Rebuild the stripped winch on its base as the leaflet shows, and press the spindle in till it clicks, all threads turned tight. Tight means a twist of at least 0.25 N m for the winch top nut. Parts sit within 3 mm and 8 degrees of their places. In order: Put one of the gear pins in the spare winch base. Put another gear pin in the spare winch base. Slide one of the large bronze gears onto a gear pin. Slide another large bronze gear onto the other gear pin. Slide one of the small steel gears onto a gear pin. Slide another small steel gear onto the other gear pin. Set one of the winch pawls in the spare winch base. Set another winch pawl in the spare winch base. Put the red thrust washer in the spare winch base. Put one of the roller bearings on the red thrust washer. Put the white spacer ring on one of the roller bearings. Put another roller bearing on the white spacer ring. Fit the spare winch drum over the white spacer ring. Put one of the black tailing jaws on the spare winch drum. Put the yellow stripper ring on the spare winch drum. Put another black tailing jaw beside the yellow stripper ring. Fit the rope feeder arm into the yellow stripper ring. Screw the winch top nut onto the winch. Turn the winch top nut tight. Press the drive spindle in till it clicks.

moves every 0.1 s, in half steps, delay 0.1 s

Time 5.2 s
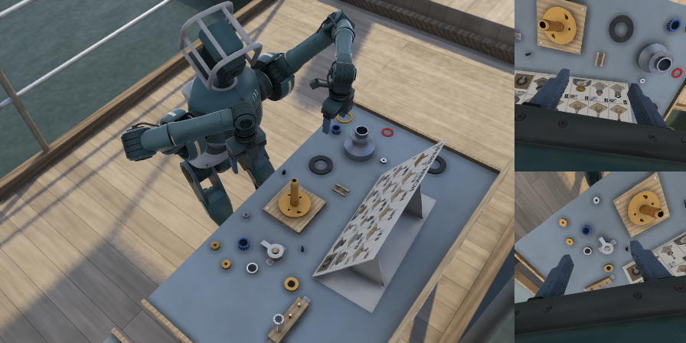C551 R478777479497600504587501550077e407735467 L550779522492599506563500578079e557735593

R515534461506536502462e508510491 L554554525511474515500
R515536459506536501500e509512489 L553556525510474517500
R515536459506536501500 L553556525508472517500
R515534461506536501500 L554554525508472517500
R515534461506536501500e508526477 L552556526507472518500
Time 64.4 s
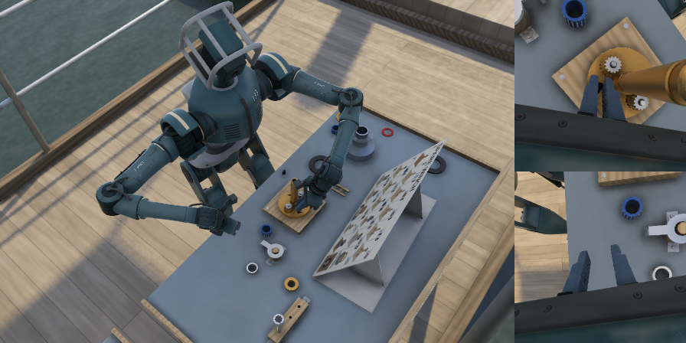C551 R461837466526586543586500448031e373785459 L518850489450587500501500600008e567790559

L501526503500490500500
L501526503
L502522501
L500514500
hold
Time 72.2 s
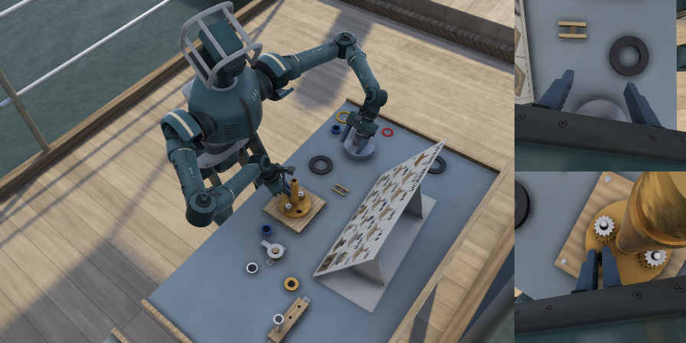C551 R511856509549587501502500400008e442790449 L570838549460586468438500579072e570786637

hold
hold
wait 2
R489484500 L508490512
R479464498 L515478526
R471452487 L514464534499500502500
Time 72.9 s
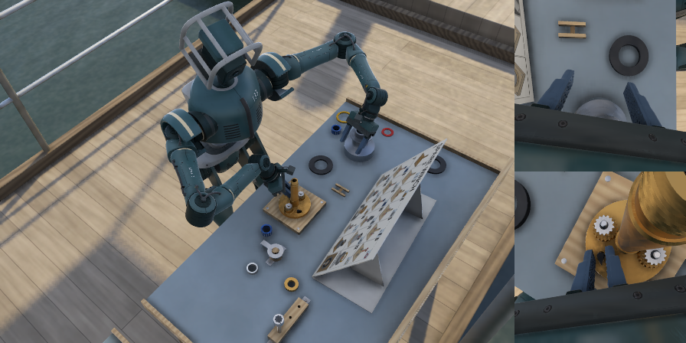C551 R511854508549587501502500400016e441789449 L570837550460586469438500579072e570786638

R467450475500498500500 L514458539
R465454450500494500500e416458488 L525464543
R464460426499494502540 L541472548
R468468412500494500540 L556482552
R471476405500494500540 L567492552503502499500
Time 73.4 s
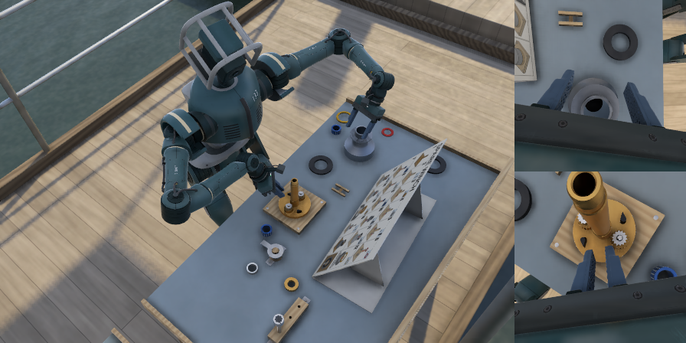C551 R501842498549587503505500400020e422779446 L577828561460586468438500579072e566787644

R474486402499494502533 L572506555500502500500
R477488401499492502500 L575518558498500504500
R478492404500492500500e428504515 L575524558498498504500
R479494402500494500500e442502514 L574526555
R480494400500494500500 L572530555
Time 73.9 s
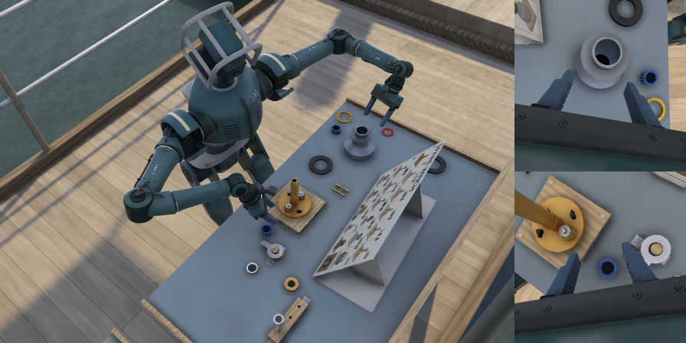C551 R495837472550587507511502401062e396780449 L596830577458585467438500579072e565787645

R480496400497494501500 L571538552
R480498400497494501500 L566548550e519498471
R481498401499492502500e492498503 L557556544e519498467
R483500402500492500500e503508499 L547564537
R485504407498494499500 L538568529
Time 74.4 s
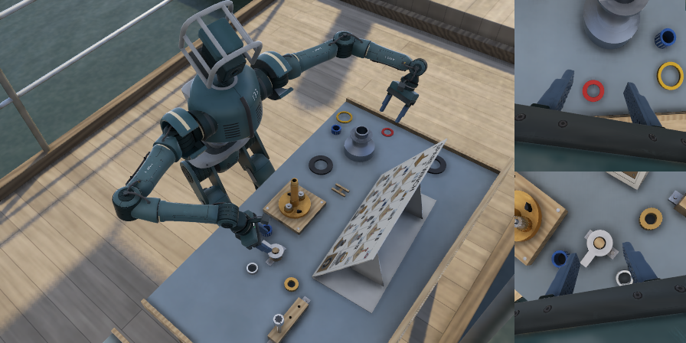C551 R489835445549586510517502401062e389781451 L614841591457584467438499579072e570787638

R490508426498496499500 L520560515500498500500
R497510451497496501500 L505546504
R499508476499498502500 L500526500
hold
hold
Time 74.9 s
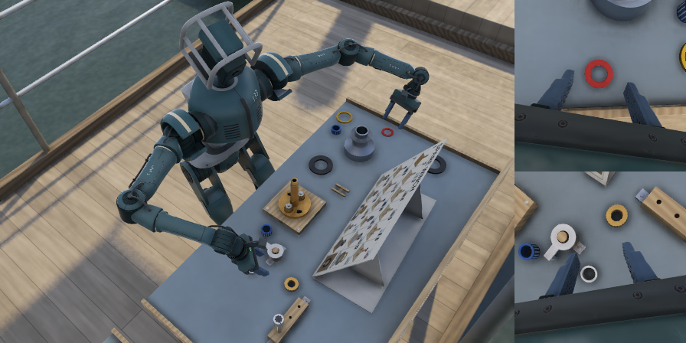C551 R487837428549586512521501402062e391783450 L619855595458584467438499578072e572791632

R500500500
L501502498
L493512495
L487522490
L483530488499502502500
L484534487
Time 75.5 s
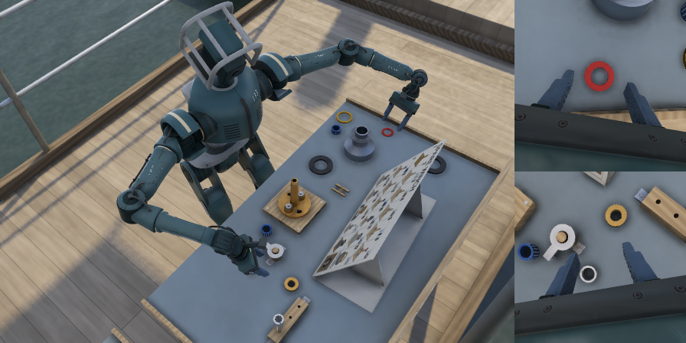C551 R487837428549586511521501402062e391783450 L618857594458585467438500578072e572792633

L486528487e500498500
L489520491
L495510496
hold
hold
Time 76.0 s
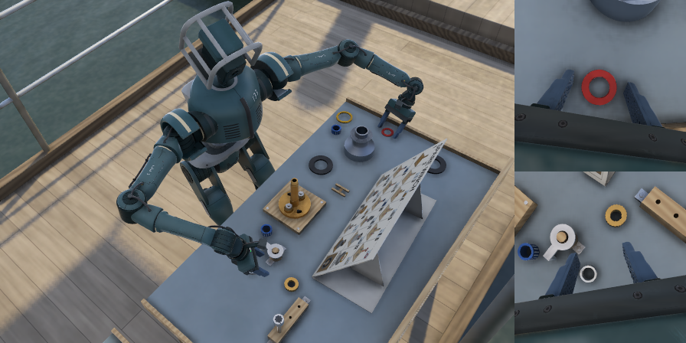C551 R487837428549586511521501402062e391783450 L615863591457584467438499579072e572792632

L500500500500500500468
hold
hold
hold
hold
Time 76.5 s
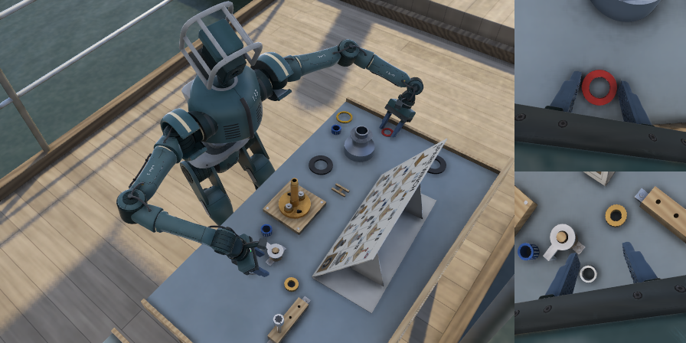C551 R487837428549586511521501402062e391783450 L615864591457584467438499579050e572792632

hold
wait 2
L499474497
L494444493
L483420484
L472410473
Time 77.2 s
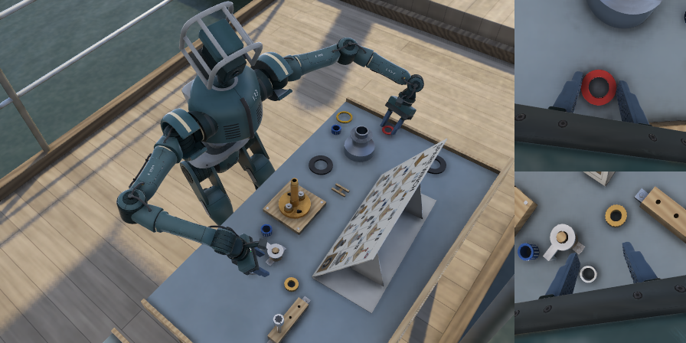C551 R487837428549587511521501402062e391783450 L614858590457584467438499579048e571791635

L461410459500502500500
L452416449500504500500
L440426442500502500500
L432438436
L426450434
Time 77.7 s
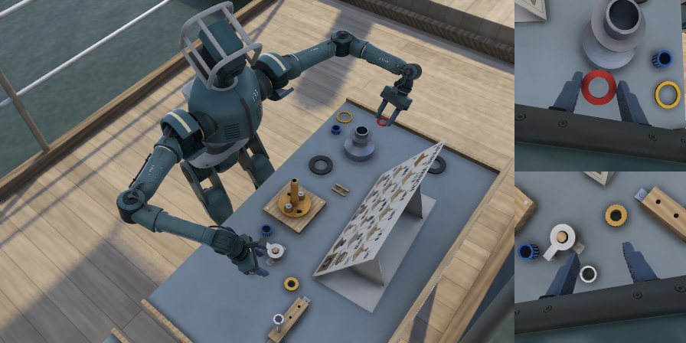C551 R487837428549587511521501402062e391783450 L603835579458585468439500579048e567787642

L422458432
L421468431
L419474429
L420478427
L420482427e515484469
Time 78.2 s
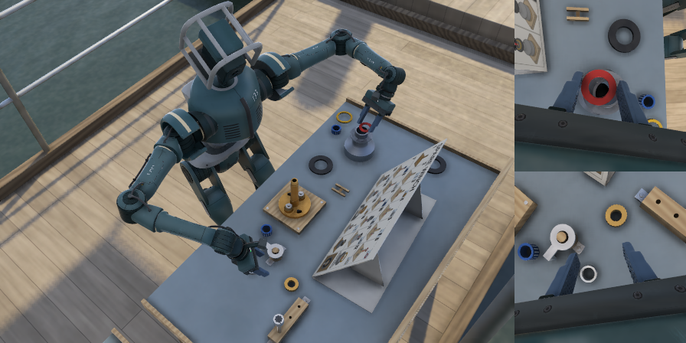C551 R487837428549587511521501402062e391783450 L582824560458585468439500579048e568786641

L418486428e517478464
L418488428e520482458
L419490429499498502500
L421490430497498503500
L421490430497498503500
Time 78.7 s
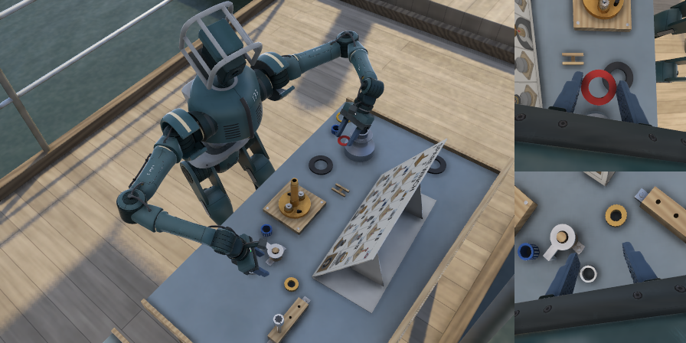C551 R487837428549587511521501402062e391783450 L559820539458585467439500579048e573781630

L419490429
L420490427e517474420
L422492428e512470416
L422492428e507472412
L420494427e501476405
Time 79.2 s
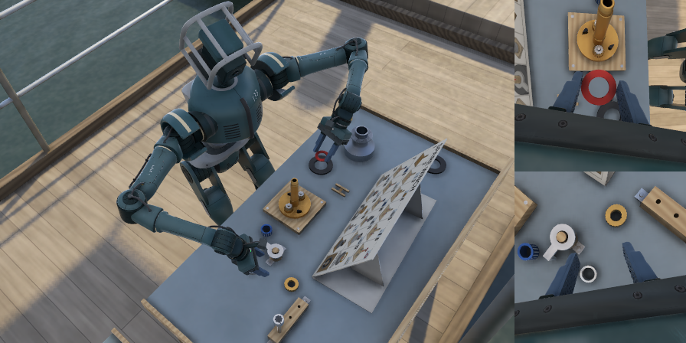C551 R487837428549587511521501402062e391783450 L538817519457584466438500579048e577776610

L420496427e494476402
L424498429e487478403
L437502443e482480419
L456508460e485488444
L479506478e493498471
